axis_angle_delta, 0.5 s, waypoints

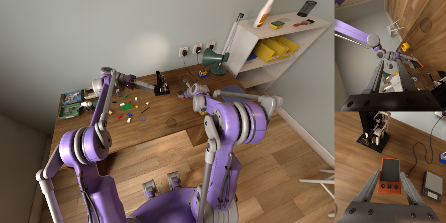R 558 -328 85, 63 3 -78, 22 -97 14, 59. L 504 -94 268, -42 -86 -29, 35 14 -93, 36. Camera 27 -23 762, 52 -18 -83, -32 -95 0

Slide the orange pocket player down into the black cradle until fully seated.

right position: -1.9 1.6 5.5; rotation: -0.15 0.15 0.98 32.0; gripper: 5.0
left position: -0.5 -1.9 -0.4; rotation: -0.14 -0.83 -0.54 5.0
